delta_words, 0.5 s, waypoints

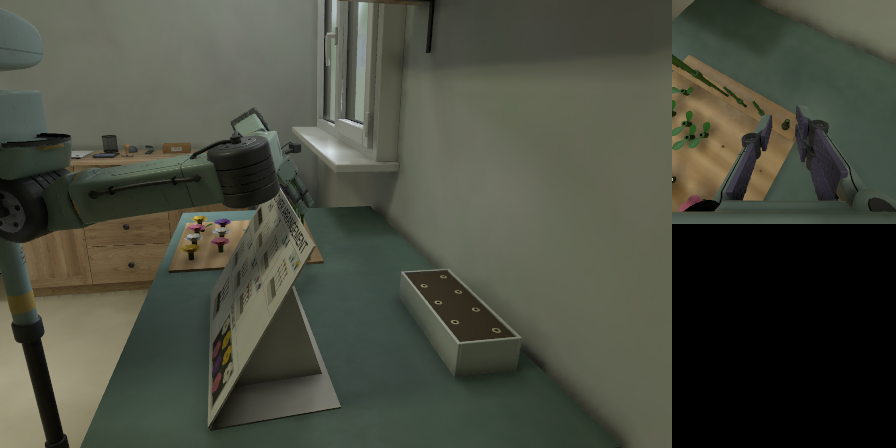R -89 300 1107, 43 82 38, 67 0 -74, 30. Base. Camera 465, 1 31 95, 100 -2 0

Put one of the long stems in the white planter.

R right 4 down 4 away 4 tipaway 0 close 30 B500500500
